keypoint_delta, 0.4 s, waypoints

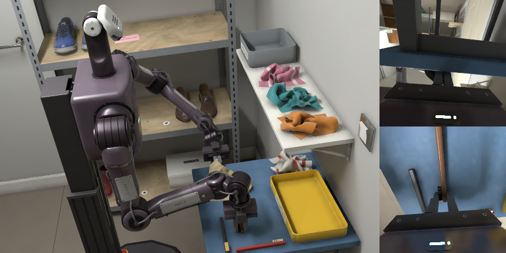R 70 1189 1070, 0 100 0, 100 0 4, 19. L 13 1189 1406, 10 0 -100, 100 1 10, 2. Base. Camera 1207, -5 57 82, 100 9 0

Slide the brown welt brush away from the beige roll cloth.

R503499478506500508495500490 L500500500505500501496500500 B500500500
